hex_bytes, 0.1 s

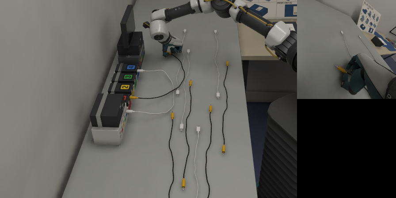R 30 965 1576, -9 99 11, 75 0 67, 8, tips 18 31 107, 18 63 108, 7 44 74, -10 40 66, -21 39 59. Base. Camera 1815, -5 62 79, 100 8 0

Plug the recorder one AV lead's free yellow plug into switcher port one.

800800800800800800EB6800800800800800800800800800800800800800800800800800800
